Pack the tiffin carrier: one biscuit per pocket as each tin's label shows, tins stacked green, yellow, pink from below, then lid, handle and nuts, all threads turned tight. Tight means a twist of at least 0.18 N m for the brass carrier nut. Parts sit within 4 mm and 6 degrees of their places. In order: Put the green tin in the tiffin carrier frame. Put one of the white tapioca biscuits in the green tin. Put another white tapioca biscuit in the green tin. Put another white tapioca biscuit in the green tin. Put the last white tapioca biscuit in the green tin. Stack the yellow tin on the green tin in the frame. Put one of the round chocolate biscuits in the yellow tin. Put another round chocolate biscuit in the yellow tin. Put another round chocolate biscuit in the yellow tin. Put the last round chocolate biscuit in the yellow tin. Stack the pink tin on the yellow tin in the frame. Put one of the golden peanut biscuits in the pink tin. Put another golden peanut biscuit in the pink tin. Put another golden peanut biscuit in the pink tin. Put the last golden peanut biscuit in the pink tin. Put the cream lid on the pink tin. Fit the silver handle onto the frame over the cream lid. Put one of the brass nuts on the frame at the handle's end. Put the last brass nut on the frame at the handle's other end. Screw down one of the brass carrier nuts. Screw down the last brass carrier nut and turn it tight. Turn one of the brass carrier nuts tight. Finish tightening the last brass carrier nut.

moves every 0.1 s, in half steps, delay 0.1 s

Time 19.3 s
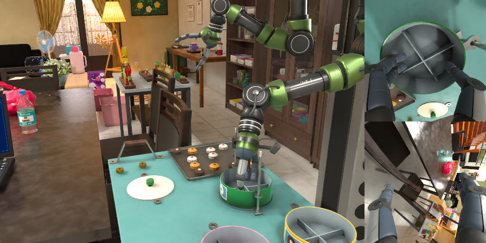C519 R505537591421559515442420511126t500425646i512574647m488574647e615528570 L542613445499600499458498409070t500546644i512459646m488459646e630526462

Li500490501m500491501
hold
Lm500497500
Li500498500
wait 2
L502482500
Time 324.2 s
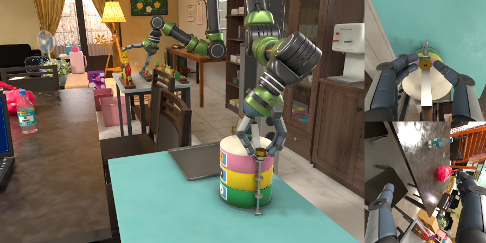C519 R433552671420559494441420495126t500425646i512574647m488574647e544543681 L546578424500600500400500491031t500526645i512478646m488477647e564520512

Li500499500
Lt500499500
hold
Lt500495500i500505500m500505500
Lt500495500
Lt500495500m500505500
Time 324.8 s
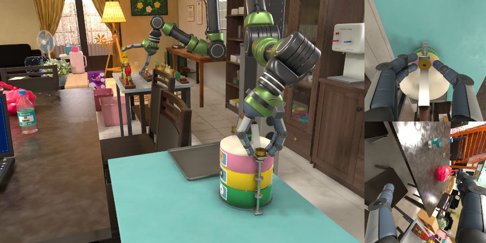C519 R433552671420559494441420495126t500425646i512574647m488574647e544543681 L546578424500600500401500489026t500523646i512479646m488479647e564521513

Lt500495500i500505500m500505500
Lt500495500i500505500m500505500
L502498502t500499500i500505500m500500499
Li500505500m500500499
Lt500493498i500503499m500506498
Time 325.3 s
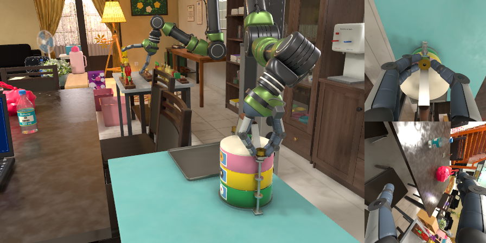C519 R433552671420559494441420495126t500425646i512574647m488574647e544543681 L546578424500600500401500489018t500519646i512485647m488482647e564521513

Lt500481492i500512495m500516495
Lt500474487i500517492m500521492
Lt500476488
hold
L503498503498516500500
L503498503498550500500
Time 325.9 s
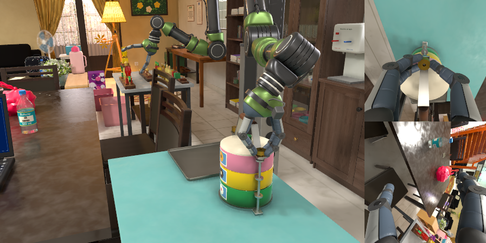C519 R432552671420559494441420495126t500425646i512574647m488574647e544543681 L546578424500600500401500489013t500516645i512486646m488484646e564521513

L502498502500566500500t500476488i500518492m500520492
L502498502500556502500t500473486i500520491m500522491
Lt500470483i500522489m500524489
Lt500469482i500523488m500526488
L504496501500506500500
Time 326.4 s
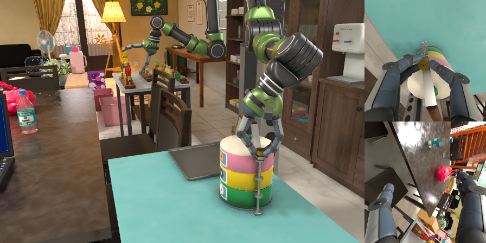C519 R432552671420559494441420495126t500425646i512574647m488574647e544543681 L546578424500600500402500518013t500516645i512487646m488484646e564516508

hold
hold
L504498501500534500500
L503498503500560500500
L503498503500560500500
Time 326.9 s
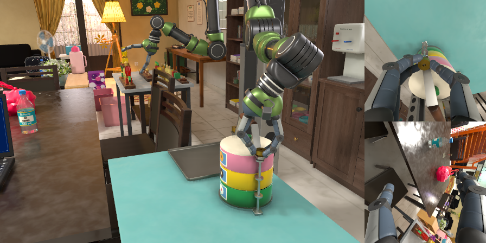C519 R432552671420559494441420495126t500425646i512574647m488574647e544543681 L546578425500600500404500527012t500516645i512487646m488484646e564513505

L503498503500540502500
L504498501500520502500
hold
hold
hold
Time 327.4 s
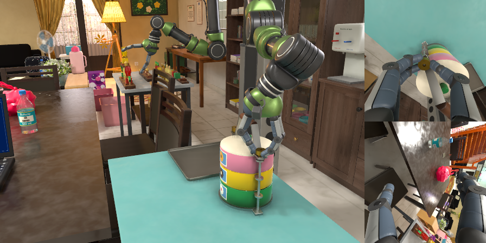C519 R432552671420559494441420495126t500425646i512574647m488574647e544543681 L546578425500600500412500548012t500516645i512487646m488485646e563510502

L504496501t500476488i500518492m500519492
L504496501500494500500t500492497i500506498m500507498
L504496501500466500500t500501500i500499500m500499500
L504496501500434500500t500502500i500498500m500498500
L502498500500406500500t500502500i500496500m500497500
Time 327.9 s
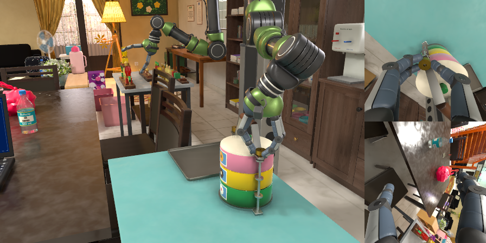C519 R433552671420559494441420495126t500425646i512574647m488574647e544543681 L546578424500600500407500537018t500519645i512486646m488483646e564512504

L502498502500398500500t500502499i500495500m500496500
L500496502500420502500t500504499i500492500m500495500
L499496504t500505500m500495500
L500496502498478502500t500503500
Lt500501501i500498501
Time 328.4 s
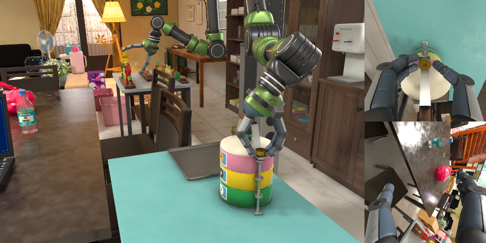C519 R433552671420559494441420495126t500425646i512574647m488574647e544543681 L546578424500600500400500490030t500525645i512478646m488477646e564521512

L502498502
hold
hold
Lt500496500i500505500m500504500
Lt500495500
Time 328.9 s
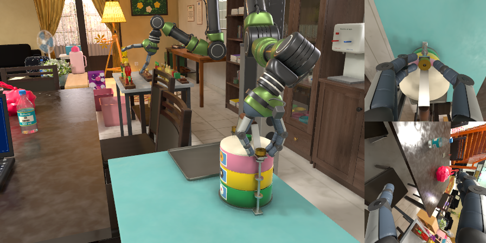C519 R432552671420559494441420495126t500425646i512574647m488574647e544543681 L546578424500600500401500489029t500524646i512478647m488477646e564521513

Lt500495500i500506500m500504500
Lt500495500i500506500m500505500
Lt500495500i500506500
Lt500499500i500506500m500505500
Lt500498499i500502499m500501499
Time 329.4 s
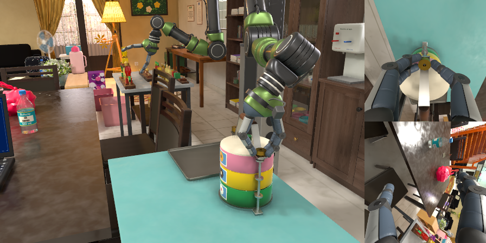C519 R433552671420559494441420495126t500425646i512574647m488574647e544543681 L546578424500600500401500489018t500519646i512485647m488482647e564521513

Lt500486494i500510495m500510496
Lt500474487i500519491m500518492
Lt500467482i500525488m500525489
Lt500469482m500525489
Lt500470483
L503496505500506500500
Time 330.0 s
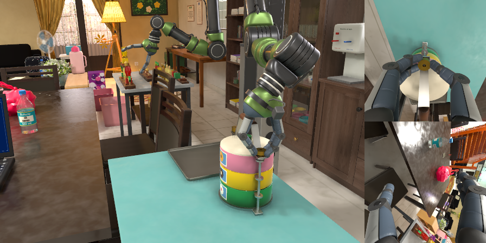C519 R432552671420559494441420495126t500425646i512574647m488574647e544543681 L546578424500600500401500489013t500516644i512487646m488483646e564521513

L503496505500536500500
L503496505500564500500
L503496505500564500500
hold
hold
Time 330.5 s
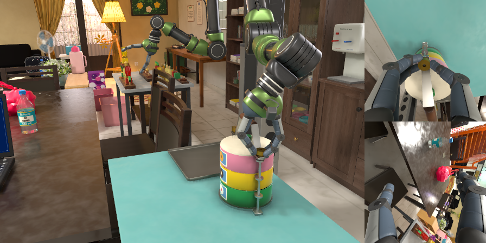C519 R432552671420559494441420495126t500425646i512574647m488574647e544543681 L546579424500600500401501515013t500516644i512487646m488483646e564517508

hold
hold
hold
L503498503500534500500
L503498503500560500500
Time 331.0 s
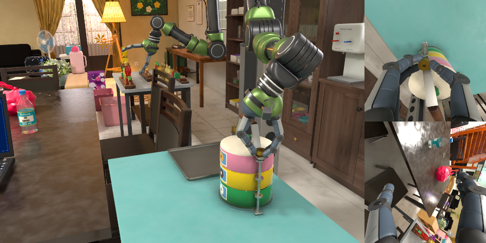C519 R432552671420559494441420495126t500425646i512574647m488574647e544543681 L546579424500600500402500521013t500516644i512487646m488483646e564516507

L503498503502562500500
hold
hold
hold
hold
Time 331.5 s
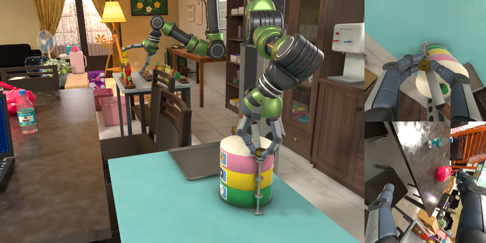C519 R432552671420559494441420495126t500425646i512574647m488574647e544543681 L545579424500600500412500547013t500516644i512487646m488483646e563509501

hold
L505496503t500477489i500518492m500519492
L505494503500496500500t500492497i500506498m500507498
L505496503500468500500t500501500i500499500m500499500
L503496503498434500500t500502500i500498500m500498500
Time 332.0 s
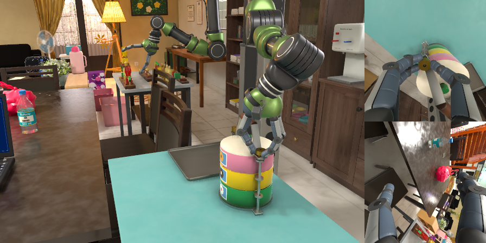C519 R432552671420559494441420495126t500425646i512574647m488574647e544543681 L546578424500600500411500545016t500518645i512486646m488483646e563510502

L503496503498406500500t500502500i500497500m500497500
L501496504498396502500t500502500i500496500m500496500
L500496502500420502500t500504500i500492500m500496500
Lt500505500
L500498502m500498500
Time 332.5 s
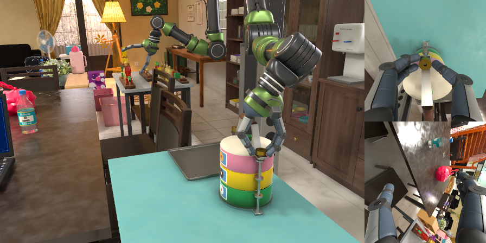C519 R433552671420559494441420495126t500425646i512574647m488574647e544543681 L546578424500600500400500493028t500524645i512479646m488478646e564520512

Lt500501500
hold
hold
Lt500497500i500503500m500503500
Lt500496500i500504500m500504500
Lt500496500
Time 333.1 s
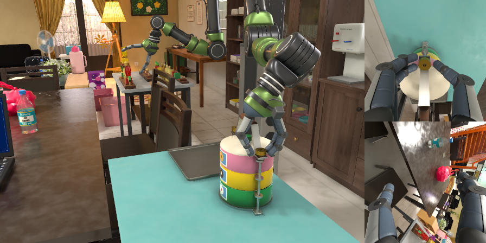C519 R433552671420559494441420495126t500425646i512574647m488574647e544543681 L546578424500600500401500490028t500524645i512478646m488478646e564521513

Lt500496500i500504500m500504500
Lt500496500i500504500m500504500
Lt500496500i500504500m500504500
Lt500501500i500504500m500501500
Lt500495498i500504499m500504499
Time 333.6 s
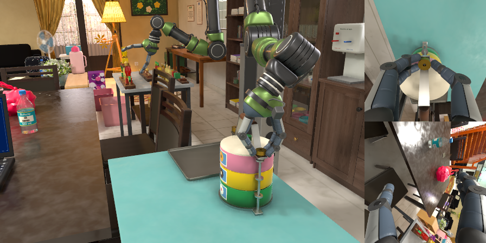C519 R433552671420559494441420495126t500425646i512574647m488574647e544543681 L546578424500600500401500490019t500520645i512484647m488483646e564521513

Lt500482492i500513495m500513495
Lt500472486i500520491m500521491
Lt500478490i500516493m500517493
L503496503500498500500t500477490i500517493m500519493
L503496503500502502500t500475488i500518492m500521491
L503496503500532500500t500478489i500515493m500519492
L503496505500562500500t500475487i500517492m500522490
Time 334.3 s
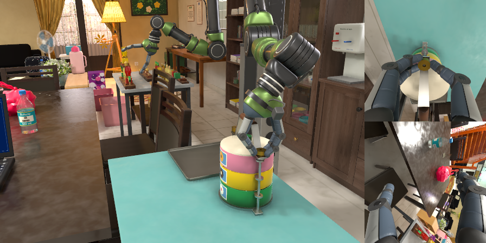C519 R432552671420559494441420495126t500425646i512574647m488574647e544543681 L546579424500600500400500490014t500516644i512487645m488484646e564520512

L503496505500562500500t500472485i500518492m500524489
L503496505500544502500t500471484i500519491m500525488
Li500517492m500526488
Li500515493
Li500514493m500526487
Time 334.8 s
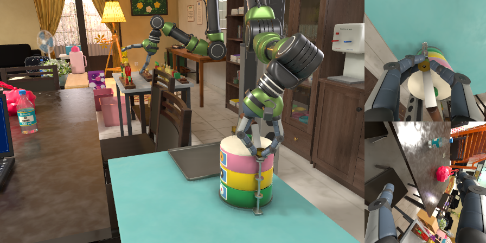C519 R432552671420559494441420495126t500425646i512574647m488574647e544543681 L546579424500600500402500519011t500516644i512491644m488483646e564516507

hold
L503496507500506500500
L503498507500532500500
L503498507500558500500
L503498507500558500500
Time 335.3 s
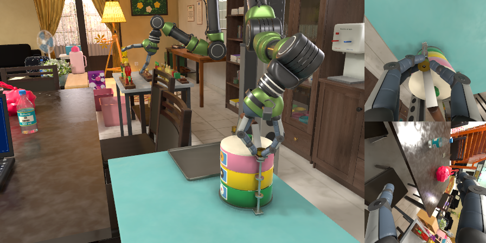C519 R432552671420559494441420495126t500425646i512574647m488574647e544543681 L546579424500600500404500527011t500515643i512491644m488483646e564513505

hold
hold
Li500513494m500528487
hold
hold
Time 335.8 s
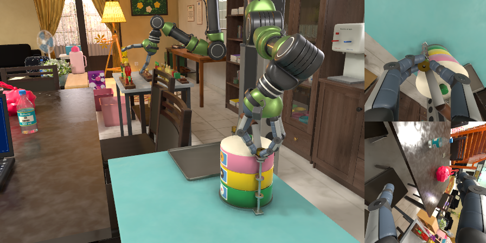C519 R432552671420559494441420495126t500425646i512574647m488574647e544543681 L546579424500600500412500547011t500515643i512491644m488483646e563510502

L505496505t500479490i500510496m500522491
L505494505500496500500t500493498i500503499m500508498
L505494505500468500500t500501500i500499500m500499500
L503496505500434500500t500502500i500498500m500498500
L503498505500406502500t500502500i500497500m500497500
L503496507500398502500t500503500i500496500m500497500
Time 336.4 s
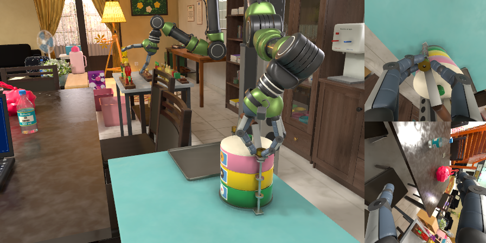C519 R432552671420559494441420495126t500425646i512574647m488574647e544543681 L546578424501600500403501524017t500519644i512489644m488480647e564515506

L503496507500420502500i500496500m500497500
L501496506500450502500i500497500
Lt500500499
Li500499499
Li500500499
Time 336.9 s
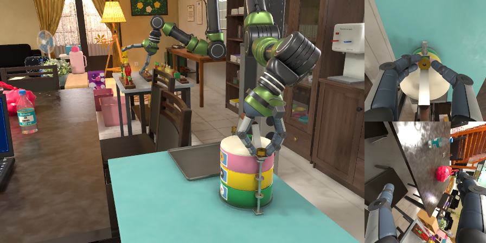C519 R432552671420559494441420495126t500425646i512574647m488574647e544543681 L546578424500600500401500488022t500520643i512484645m488477647e564521513

hold
Li500501500
hold
L503498503i500502500
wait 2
Lt500500502i500495502m500505500
hold
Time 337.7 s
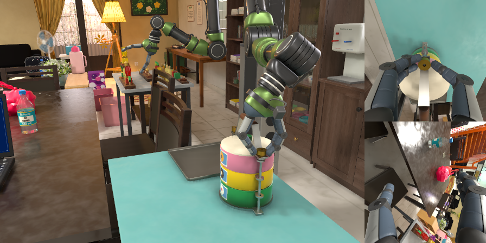C519 R433552671420559494441420495126t500425646i512574647m488574647e544543681 L546578424500600500401500488022t500520644i512484645m488478647e564521513

Lt500499502m500505500
Lt500497501m500505500
Lt500496501m500501500
Lt500495500
Lt500494497i500504499m500506498
Lt500482491i500514495m500517493
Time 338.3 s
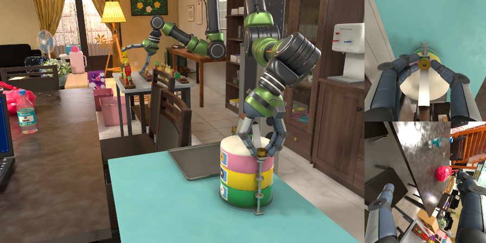C519 R432552671420559494441420495126t500425646i512574647m488574647e544543681 L546578424500600500401500488020t500518646i512480646m488481647e564521513

Lt500478488i500518493m500521491
Lt500483492i500511496m500518493
Lt500480490i500512496m500520492
Lt500478489i500514495m500522491
L504496501500518500500t500475486i500516493m500524489
L503496503500552500500t500472484i500518492m500527488
L503496503500566500500m500526488
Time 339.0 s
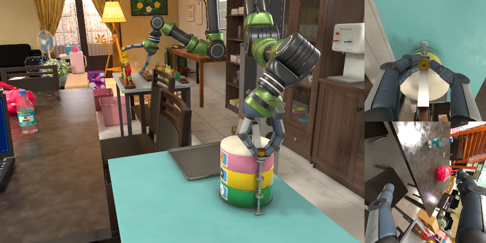C519 R432552671420559494441420495126t500425646i512574647m488574647e544543681 L546579424500600500400500492013t500515644i512486645m488484646e564520512

L503496503500554502500
hold
L504496501
hold
hold
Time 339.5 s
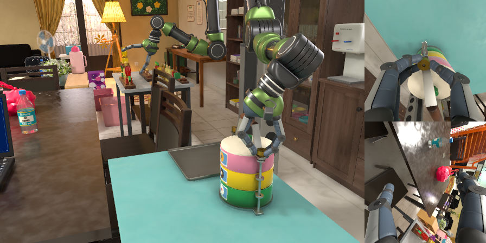C519 R432552671420559494441420495126t500425646i512574647m488574647e544543681 L546579425500600500402500519013t500515644i512486644m488484646e564516507

hold
L504496501500534500500
L504496501500560500500
L504496501500560500500
L504496501500542500500
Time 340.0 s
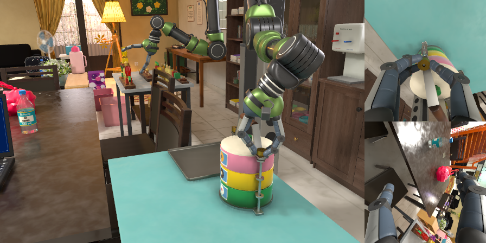C519 R432552671420559494441420495126t500425646i512574647m488574647e544543681 L546579425500600500406500535013t500515644i512486644m488484646e564512503

hold
hold
hold
hold
Lt500479489i500514494m500520491
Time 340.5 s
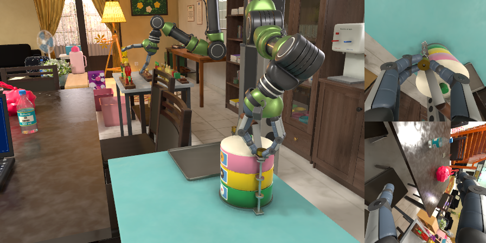C519 R432552671420559494441420495126t500425646i512574647m488574647e544543681 L546579425500600500412500547013t500515644i512486644m488484646e563510502

L504494501500494502500t500492497i500505498m500507498
L504494501498466502500t500501500i500499500m500499500
L504496501498432500500t500501500i500498500m500498500
L502496500498406500500t500502500i500496500m500497500
L502496500500398500500t500502499i500495500m500496500
L502496502500420502500
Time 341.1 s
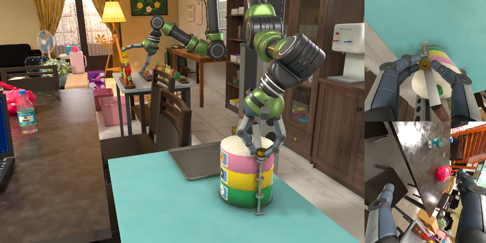C519 R433552671420559494441420495126t500425646i512574647m488574647e544543681 L546578424501600500401501516021t500520645i512483645m488481646e564518509

Lt500501499i500499500
hold
Lt500502501i500498501m500498500
Lt500502501i500497501
Lt500502501i500497501
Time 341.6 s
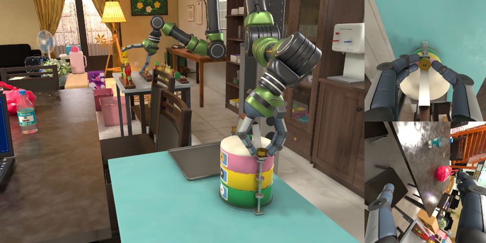C519 R433552671420559494441420495126t500425646i512574647m488574647e544543681 L546578424500600500401500488026t500522644i512480645m488478646e565521513

Lt500502501i500497501m500499500
hold
hold
hold
hold
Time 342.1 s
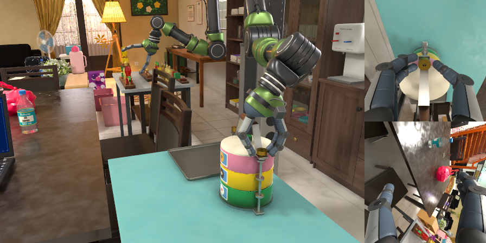C519 R433552671420559494441420495126t500425646i512574647m488574647e544543681 L546578424500600500401500488030t500524645i512477646m488477646e564521513

hold
Lt500496500i500503500m500504500
Lt500495500i500504500m500505500
Lt500495500
Lt500495500i500504500m500505500
